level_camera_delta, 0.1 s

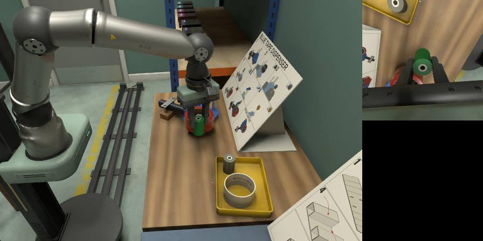R 31 453 614, 0 100 0, -92 0 -40, 32. Base. Camera 589, -3 59 81, 100 5 0

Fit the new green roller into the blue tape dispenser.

R504498552500508500490 B500500500
